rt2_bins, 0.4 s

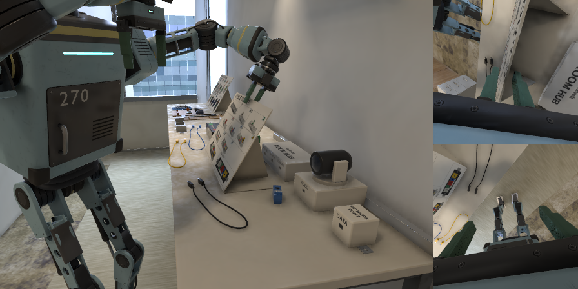R 362 -50 405, 0 0 -100, 0 -100 0, 110. L 482 378 254, -39 -34 -86, 71 49 -51, 24. Base. Camera 786 -583 417, -40 86 -31, 91 41 -1

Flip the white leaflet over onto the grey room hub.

0 128 128 128 128 128 128 0 124 124 118 128 128 128 199 128 128 128
